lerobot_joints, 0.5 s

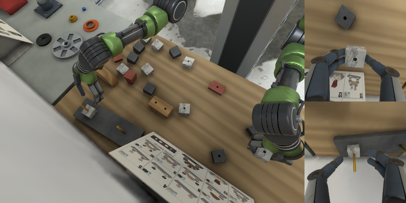R joints 2 11 95 -34 -75 -95, 633 -288 110, 41 9 -91, -20 98 1, 58, tips 0 -38 146, 12 37 146, -12 37 146. L joints 6 -8 117 -42 -103 -102, 392 329 91, 0 1 -100, -10 99 1, 38, tips 0 28 144, 12 -28 146, -12 -28 146. Torso joints 726. Base. Camera 649 176 739, -23 -36 -91, -66 74 -13
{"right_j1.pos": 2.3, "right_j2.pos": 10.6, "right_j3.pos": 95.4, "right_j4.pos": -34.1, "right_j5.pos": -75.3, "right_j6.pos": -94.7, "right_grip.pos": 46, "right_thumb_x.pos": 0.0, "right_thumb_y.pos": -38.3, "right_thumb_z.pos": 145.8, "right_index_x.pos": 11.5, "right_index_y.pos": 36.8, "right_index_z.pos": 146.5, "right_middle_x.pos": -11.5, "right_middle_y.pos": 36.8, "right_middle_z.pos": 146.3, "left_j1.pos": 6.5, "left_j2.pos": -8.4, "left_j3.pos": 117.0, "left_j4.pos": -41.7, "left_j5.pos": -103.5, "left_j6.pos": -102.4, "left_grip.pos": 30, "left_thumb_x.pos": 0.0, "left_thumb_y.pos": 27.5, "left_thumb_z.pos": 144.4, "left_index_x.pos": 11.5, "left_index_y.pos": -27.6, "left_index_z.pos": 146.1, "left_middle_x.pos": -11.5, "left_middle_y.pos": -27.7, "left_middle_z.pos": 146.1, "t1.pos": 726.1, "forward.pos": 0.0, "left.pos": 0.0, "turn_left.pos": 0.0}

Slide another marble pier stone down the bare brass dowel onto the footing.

{"right_j1.pos": 2.5, "right_j2.pos": 7.2, "right_j3.pos": 101.9, "right_j4.pos": -33.5, "right_j5.pos": -77.9, "right_j6.pos": -96.7, "right_grip.pos": 46, "right_thumb_x.pos": 0.0, "right_thumb_y.pos": -38.2, "right_thumb_z.pos": 145.8, "right_index_x.pos": 11.5, "right_index_y.pos": 37.1, "right_index_z.pos": 146.5, "right_middle_x.pos": -11.5, "right_middle_y.pos": 36.6, "right_middle_z.pos": 146.4, "left_j1.pos": -14.2, "left_j2.pos": 1.7, "left_j3.pos": 114.0, "left_j4.pos": -41.4, "left_j5.pos": -105.0, "left_j6.pos": -112.0, "left_grip.pos": 18, "left_thumb_x.pos": 0.0, "left_thumb_y.pos": 7.4, "left_thumb_z.pos": 137.5, "left_index_x.pos": 11.5, "left_index_y.pos": -9.6, "left_index_z.pos": 141.1, "left_middle_x.pos": -11.5, "left_middle_y.pos": -11.4, "left_middle_z.pos": 141.4, "t1.pos": 726.2, "forward.pos": -0.2, "left.pos": 0.0, "turn_left.pos": 0.0}
